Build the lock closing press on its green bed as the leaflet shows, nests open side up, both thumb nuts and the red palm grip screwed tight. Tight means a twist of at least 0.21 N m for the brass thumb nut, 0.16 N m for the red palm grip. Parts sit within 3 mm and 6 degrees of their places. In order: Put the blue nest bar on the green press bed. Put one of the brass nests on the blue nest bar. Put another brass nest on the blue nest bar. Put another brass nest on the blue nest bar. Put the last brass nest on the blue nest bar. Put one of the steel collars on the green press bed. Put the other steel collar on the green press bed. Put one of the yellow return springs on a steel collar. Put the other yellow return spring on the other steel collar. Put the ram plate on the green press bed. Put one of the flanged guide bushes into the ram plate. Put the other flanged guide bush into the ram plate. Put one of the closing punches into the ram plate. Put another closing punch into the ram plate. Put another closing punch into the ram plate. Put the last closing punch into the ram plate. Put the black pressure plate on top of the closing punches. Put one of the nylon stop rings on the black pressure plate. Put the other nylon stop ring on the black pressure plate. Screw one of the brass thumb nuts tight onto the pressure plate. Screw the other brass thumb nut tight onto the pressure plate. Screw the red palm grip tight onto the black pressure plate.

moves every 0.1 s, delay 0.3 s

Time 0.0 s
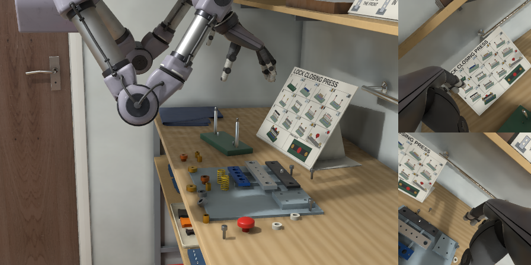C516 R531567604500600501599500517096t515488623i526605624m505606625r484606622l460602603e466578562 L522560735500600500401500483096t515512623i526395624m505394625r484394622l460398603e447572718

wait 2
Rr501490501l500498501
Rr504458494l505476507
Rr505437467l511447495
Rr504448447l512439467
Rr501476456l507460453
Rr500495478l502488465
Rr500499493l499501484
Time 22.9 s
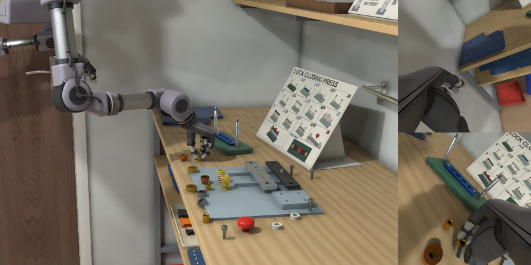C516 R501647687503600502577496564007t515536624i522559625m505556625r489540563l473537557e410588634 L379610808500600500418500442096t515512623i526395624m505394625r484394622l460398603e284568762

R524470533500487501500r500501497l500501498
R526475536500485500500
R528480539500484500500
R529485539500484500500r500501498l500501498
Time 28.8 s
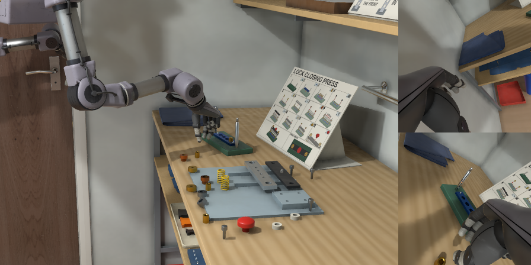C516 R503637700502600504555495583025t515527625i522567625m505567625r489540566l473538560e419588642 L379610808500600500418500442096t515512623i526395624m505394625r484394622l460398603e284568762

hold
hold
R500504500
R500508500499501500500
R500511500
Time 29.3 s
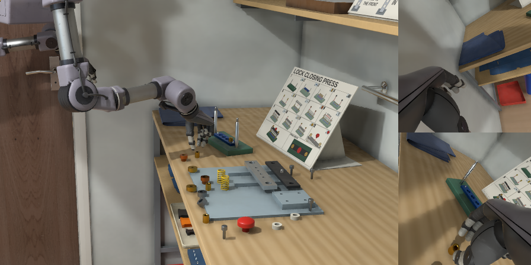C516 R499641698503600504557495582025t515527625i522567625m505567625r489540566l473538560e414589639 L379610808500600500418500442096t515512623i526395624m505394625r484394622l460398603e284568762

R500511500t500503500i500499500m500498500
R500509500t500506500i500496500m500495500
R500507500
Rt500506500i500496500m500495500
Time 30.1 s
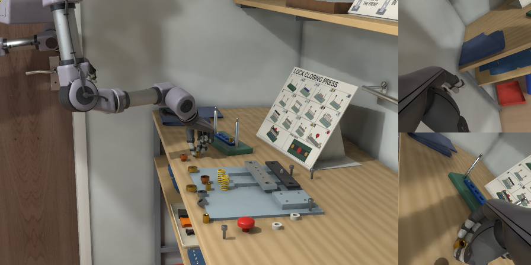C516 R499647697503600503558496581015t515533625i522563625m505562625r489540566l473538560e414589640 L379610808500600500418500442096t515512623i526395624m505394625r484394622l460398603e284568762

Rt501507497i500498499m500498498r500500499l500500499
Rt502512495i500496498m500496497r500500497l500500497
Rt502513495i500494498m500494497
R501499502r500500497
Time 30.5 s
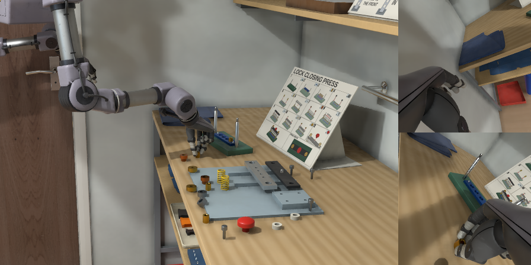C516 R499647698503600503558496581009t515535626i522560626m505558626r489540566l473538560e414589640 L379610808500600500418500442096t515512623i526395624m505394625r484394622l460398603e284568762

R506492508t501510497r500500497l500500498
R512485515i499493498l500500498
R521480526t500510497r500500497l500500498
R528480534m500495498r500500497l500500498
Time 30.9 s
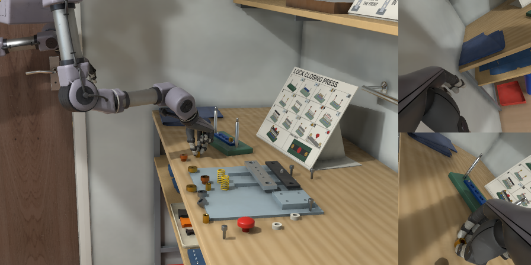C516 R499647698503600503558496581007t515538624i522561625m505558625r489540563l473538557e414589641 L379610808500600500418500442096t515512623i526395624m505394625r484394622l460398603e284568762

R532481540
R532484541r500501497l500501498
R533489542
R532494540
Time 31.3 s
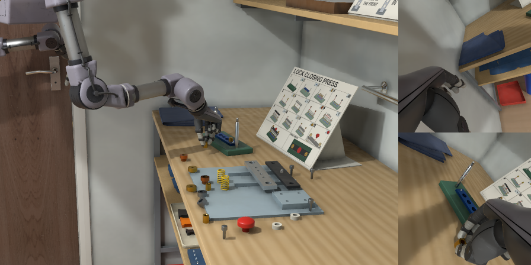C516 R508640708502600503558496581007t515537624i522560625m505558625r489540559l473538554e421589651 L379610808500600500418500442096t515512623i526395624m505394625r484394622l460398603e284569762

R524503531r500501499l500501498
R515511520
R506511509
R502505502
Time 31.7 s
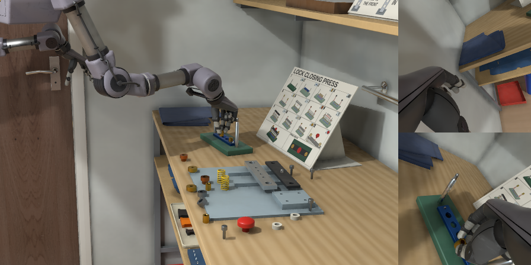C516 R522635725502600503558496581007t514537624i522560625m505558625r488541557l473539553e435583669 L379610808500600500418500442096t515512623i526395624m505394625r484394622l460398603e284569762

hold
hold
hold
hold
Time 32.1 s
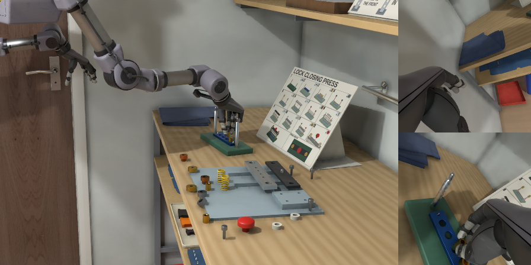C516 R526638730502600503558496581007t514537624i522560625m505558625r488542556l472539551e440579675 L379610808500600500418500442096t515512623i526395624m505394625r484394622l460398603e284569762

R500501500501500501500
R500502499502500501500
R500503498502500501500
R499505498
R499506500
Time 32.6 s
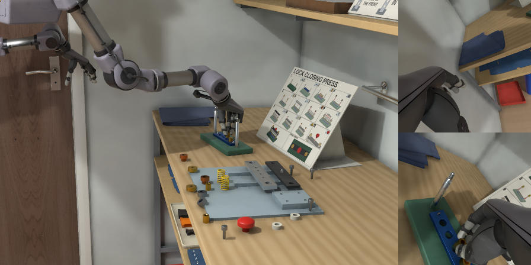C516 R526639730502600503558496581007t514537624i522560625m505558625r488542556l472539551e440579674 L379610808500600500418500442096t515512623i526395624m505394625r484394622l460398603e284568762

R500506500
R500505500
R500503500
Rt501508497i500496498m500496498r500501500l500501500
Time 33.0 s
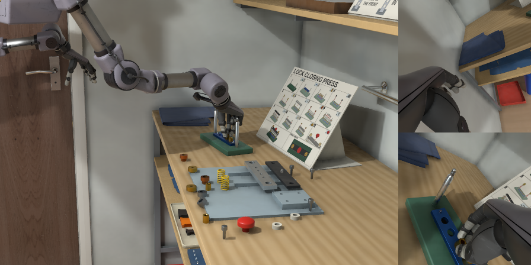C516 R526641730501600505558495581007t514537624i522560625m505558625r488542556l472539551e441579674 L379610808500600500418500442096t515512623i526395624m505394625r484394622l460398603e284568762

R500501500t501503499i500498499m500499499r500501500
R500501500t500499500i500501500m500501500r500499500l500499500
Rr500499500l500499500
Rt500499500i500501500m500501500
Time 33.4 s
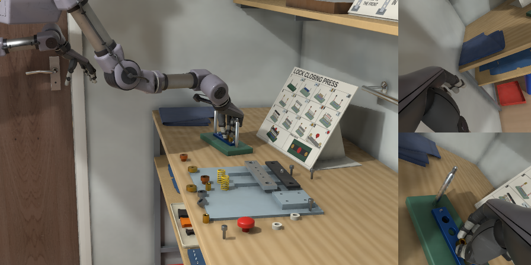C516 R526642730501600505558495581007t514537624i522560625m505558625r488543556l472540551e441579674 L379610808500600500418500442096t515512623i526395624m505394625r484394622l460398603e284568762

Rt500499500i500501500m500501500
Rt500496500i500503500m500503500
Rt500491500i501506500m500506500r500499503l500499502
Rt500490500m500506500r500499505l500499504
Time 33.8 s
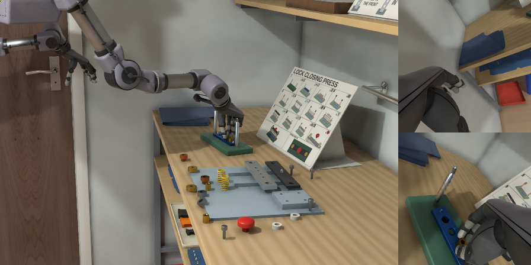C516 R526642730501600505558495581010t515536624i522562625m505560625r488542556l472539551e441579674 L379610808500600500418500442096t515512623i526395624m505394625r484394622l460398603e284568762

Rt500490500i500502500m500503500r500498506l500499506
Ri500499500r500499506l500500506
Rt501496501i500498500r500500505l500500504
Rt500502501l500500503
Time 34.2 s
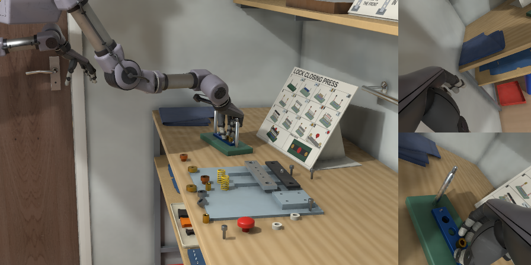C516 R526642730501600505558495581023t515528624i522568625m505566625r488541560l473538554e441579674 L379610808500600500418500442096t515512623i526395624m505394625r484394622l460398603e284568762

Rt500504500i500499500r500500502
Rt500504500
R500498500t500501500i500501500m500501500
R500490500
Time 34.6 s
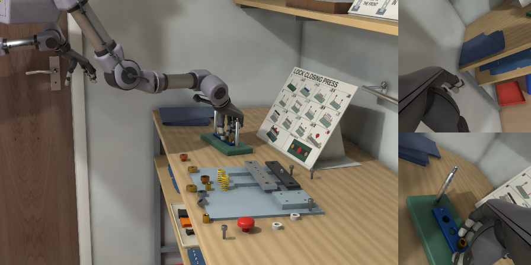C516 R526642730501600505558495581026t515525625i522566625m505565625r489540565l473538559e441579674 L379610808500600500418500442096t515512623i526395624m505394625r484394622l460398603e284568762

R500481500
R501470500m500501500
R501461500
R501457500
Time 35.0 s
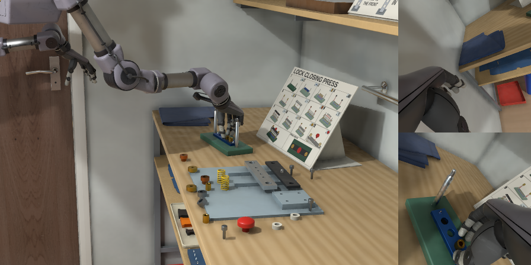C516 R526639730501600505558495581024t515527625i522567625m505566625r489540566l473538560e440579674 L379610808500600500418500442096t515512623i526395624m505394625r484394622l460398603e284568762

R500459500
R500466500
R500475501
R500486500
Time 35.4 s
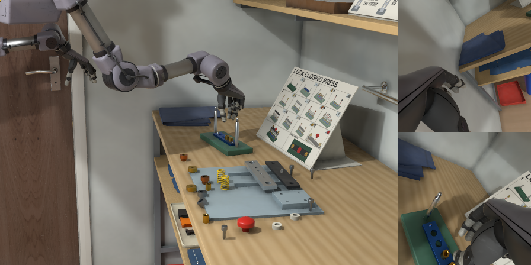C516 R526623730502600505558495581025t515527625i522567625m505567625r489540566l473538560e440580672 L379610808500600500418500442096t515512623i526395624m505394625r484394622l460398603e284568762

hold
R500500500
hold
B500500499
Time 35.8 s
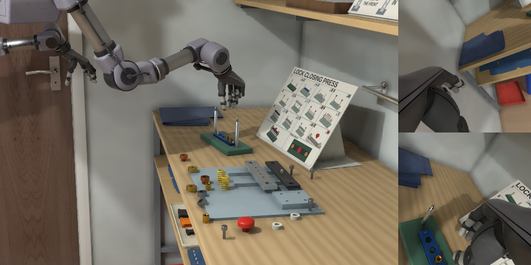C516 R526614730501600505558495581025t515527625i522567625m505567625r489540566l473538560e441579673 L379610808500600500418500442096t515512623i526395624m505394625r484394622l460398603e284568762

B502503488
B504509472
B506514458
B506515455
B505512464
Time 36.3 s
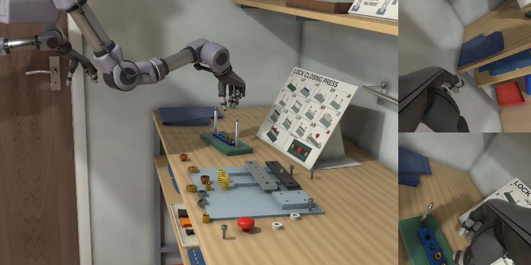C516 R526614727501600505560495580025t515527625i522567625m505567625r489540566l473538560e440579672 L381610808500600500417500444096t515512623i526395624m505394625r484394622l460398603e285568764

B503506482
hold
hold
hold
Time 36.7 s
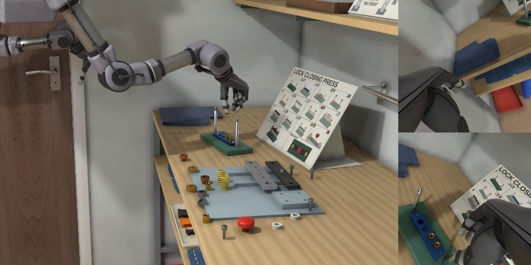C516 R528614714502600505569495572025t515527625i522567625m505567625r489540566l473538560e436579669 L394610812500600500411500454096t515512623i526395624m505394625r484394622l460398603e293569778

hold
hold
hold
R497502488500499500500m500499500
R495504475500498500500
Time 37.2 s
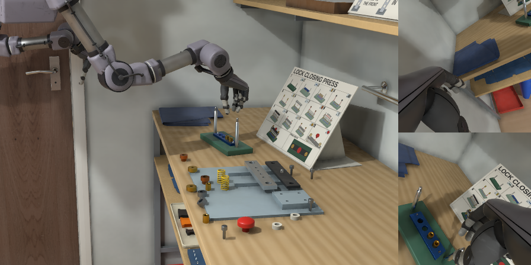C516 R528614714502600505569495573025t515527625i522567625m505567625r489540566l473538560e436579669 L394610811500600500411500454096t515512623i526395624m505394625r484394622l460398603e293568779

R493507461500497500500
R491508454500496500500
R489509449500496500500
R489509449500496500500
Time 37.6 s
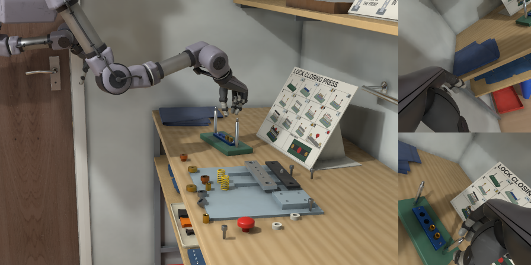C516 R527615707502600505567495574024t515527625i522567625m505566625r489540566l473538560e435581664 L394610811500600500411500454096t515512623i526395624m505394625r484394622l460398603e293568779

R490509449500496500500
R490509448500496500500
R490510449500496500500
R490511449500496500500
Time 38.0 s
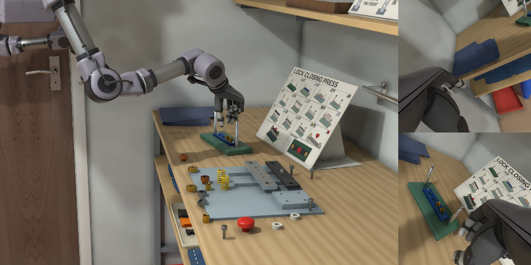C516 R523619689502600505563495577024t515527625i522567625m505566625r489540566l473538560e431582642 L394610811500600500411500454096t515512623i526395624m505394625r484394622l460398603e293568779

R490511449500496500500
R490511449500496500500
R490511450500496500500
R490512450500496500500
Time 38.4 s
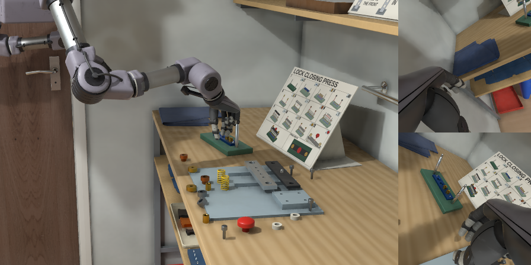C516 R517624664502600504558495581024t515527625i522567625m505566625r489540566l473538560e428576618 L394610811500600500411500454096t515512623i526395624m505394625r484394622l460398603e293568779

R490513451500496500500
R490514451500496500500
R490516450500496500500
R491518453500496500500
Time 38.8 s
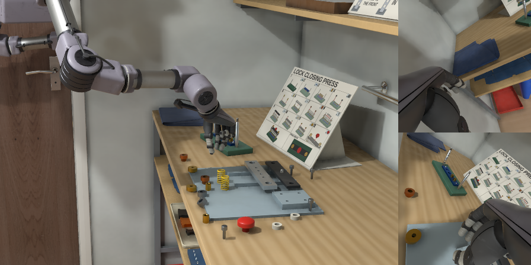C516 R513629643502600504553495585024t515527625i522567625m505566625r489540566l473538560e425563598 L394610811500600500411500454096t515512623i526395624m505394625r484394622l460398603e293568779

R493519465500497501500
R495518476500498501500
R497512489
hold
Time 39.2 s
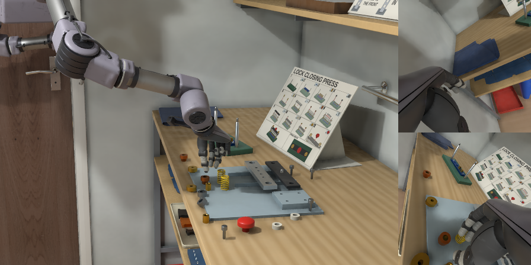C516 R508636622503600504548495588024t515527625i522567625m505566625r489540566l473538560e426553589 L394610811500600500411500454096t515512623i526395624m505394625r484394622l460398603e293568779

hold
hold
R500500500
hold
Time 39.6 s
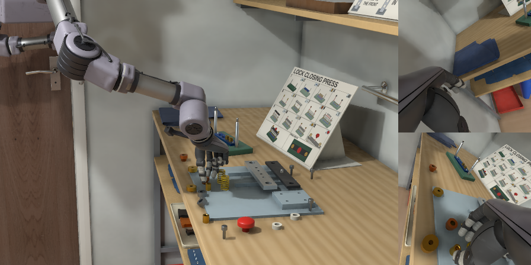C516 R507640618502600504547495588024t515527625i522567625m505566625r489540566l473538560e426554591 L394610811500600500411500454096t515512623i526395624m505394625r484394622l460398603e293568779

hold
R499500500
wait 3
R501504499
R502508498
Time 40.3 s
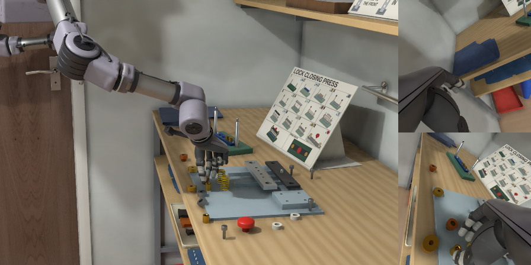C516 R507640618502600504547495588024t515527625i522567625m505566625r489540566l473538560e426554591 L394610811500600500411500454096t515512623i526395624m505394625r484394622l460398603e293568779

R502511500
R500511500t500503500i500498500m500498500
R500509500t500506500i500495500m500495500
R500507500
Rt500506500i500495500m500495500
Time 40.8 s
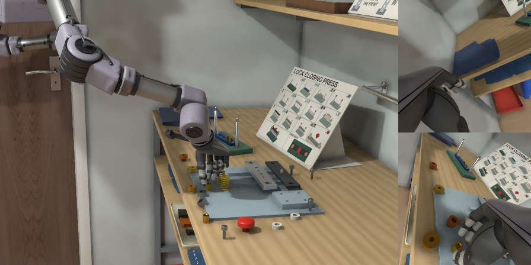C516 R508643618502600504547495588024t515527625i522567625m505566625r489540566l473538560e427557593 L394610811500600500411500454096t515512623i526395624m505394625r484394622l460398603e293568779

Rt500505500i500495500m500495500
Rt500505500i500495500m500495500
Rt500501500i500499500m500497500
Rt501506498i500498499m500499499
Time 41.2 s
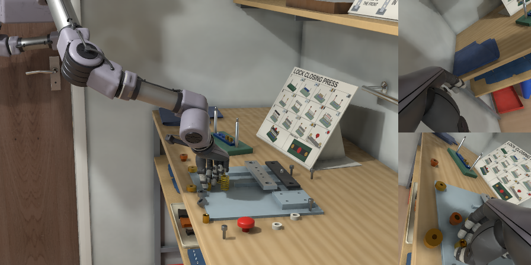C516 R508646618502600504547495588014t515533625i522562625m505561625r489540566l473538560e427559595 L394610811500600500411500454096t515512623i526395624m505394625r484394622l460398603e293568779

Rt501510496i500496498m500497498r500500497l500500498
Rt501513495i500494498m500496497
Rt501511496m500495497r500500497l500500497
R500498501m500494498r500500497
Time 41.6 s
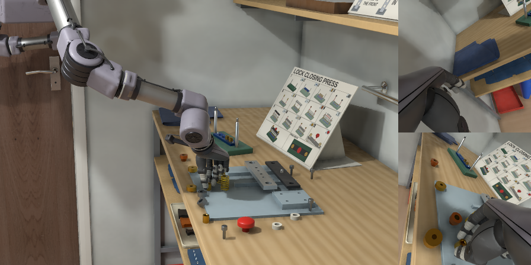C516 R508645618502600504547495588010t515534625i522560626m505558626r489540566l473538560e427559595 L394610811500600500411500454096t515512623i526395624m505394625r484394622l460398603e293568779

R501488503i499493498r500500497l500500498
R501478508l500500498
R503474524r500500497l500500498
R505476541500501500500
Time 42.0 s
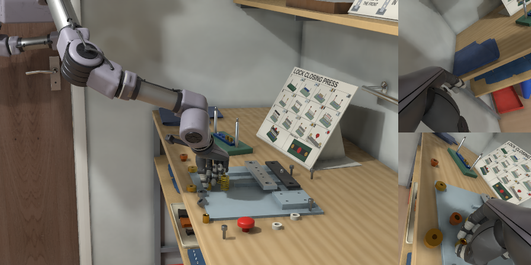C516 R508645618502600504547495588007t515537624i522560625m505558625r489540562l473538557e427559595 L394610811500600500411500454096t515512623i526395624m505394625r484394622l460398603e293568779

R506481551500502500500t500510497r500501497l500501498
R506485555500502500500
R506488554500502499500
R507489555r500501499l500501498
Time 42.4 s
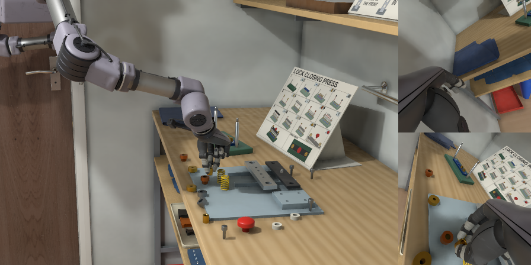C516 R509636627502600504547496588007t515536624i522559625m505558625r489540559l473538554e426556592 L394610811500600500411500454096t515512623i526395624m505394625r484394622l460398603e293568779

R507490555500502500500
R507491556
R506493554500502500500i500495498r500501499l500501499
R506494555
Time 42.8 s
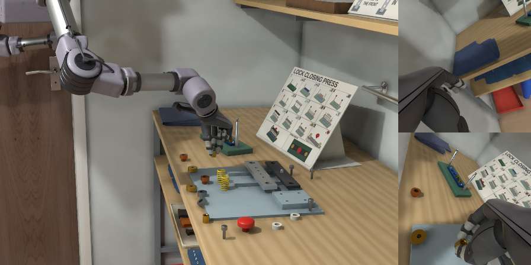C516 R512630650502600504550496587007t515536624i521559625m505558625r488541557l473539553e425567603 L394610811500600500411500454096t515512623i526395624m505394625r484394622l460398603e293569779

R506496555500502500500
R506497556
R506498554500501500500
R507498555500502499500
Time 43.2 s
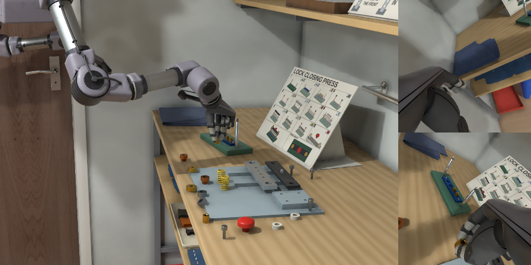C516 R515627674502600504552496585007t515536624i522559625m505558625r488542556l472540551e427579624 L394610811500600500411500454096t515512623i526395624m505394625r484394622l460398603e293569779

R507500555500502499500
R506502556500502500500
R506505554
R506508554500501499500
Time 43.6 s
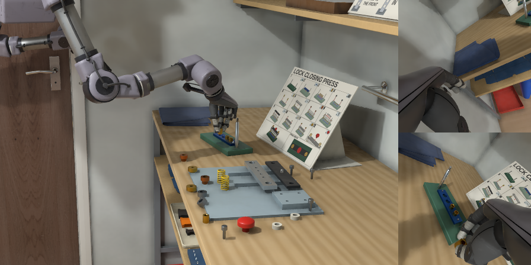C516 R518626697502600504554495584007t515536624i522559625m505558625r488543556l472541551e429584650 L394610811500600500411500454096t515512623i526395624m505394625r484394622l460398603e293569779

R506513552500502499500
R505519549
R504524536
R502525521500501499500
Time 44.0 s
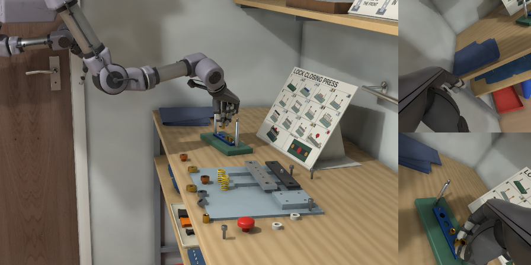C516 R521627718502600504556496583007t515536624i522559625m505558625r488543556l472541551e432581672 L394610811500600500411500454096t515512623i526395624m505394625r484394622l460398603e293569779

R501516507
R500506501
hold
hold
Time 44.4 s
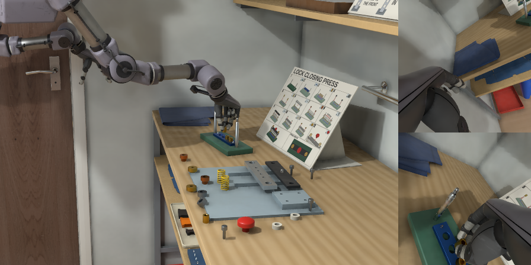C516 R523637737502600504557496582007t515536624i522559625m505558625r488543556l472541551e437574685 L394610812500600500411500454096t515512623i526395624m505394625r484394622l460398603e293569779

hold
hold
R500501499
R499502498
R499502498
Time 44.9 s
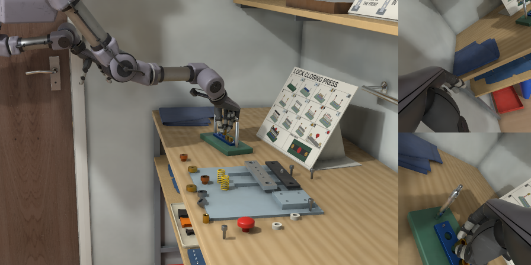C516 R523638737503600504558495582007t515536624i522559625m505558625r488543556l472541551e437574685 L394610811500600500411500454096t515512623i526395624m505394625r484394622l460398603e293568779

R499502499
R499503500
R499505500
R500506500
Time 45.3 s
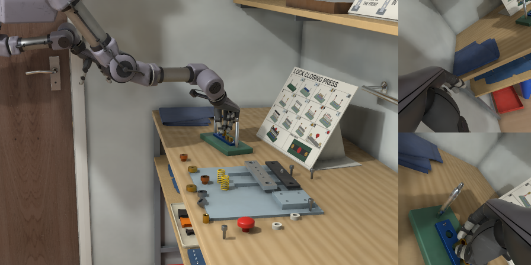C516 R523639736503600504558495582007t515536624i522559625m505558625r488543556l472541551e437574684 L394610811500600500411500454096t515512623i526395624m505394625r484394622l460398603e293568779

R500506500
R500505500
R500504500
Rt500507498i500496499m500496498
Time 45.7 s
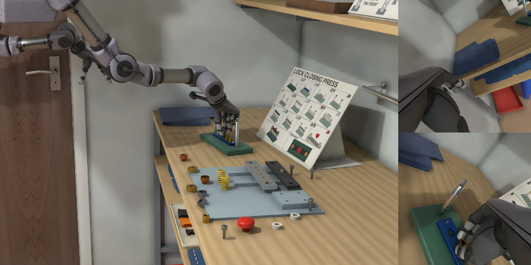C516 R523641736503600504558495582007t515536624i522559625m505558625r488543556l472541551e437574685 L394610811500600500411500454096t515512623i526395624m505394625r484394622l460398603e293568779

Rt500502499i500499499m500499499
Rt500499500i500501500m500501500
hold
Rt500499500i500501500m500501500
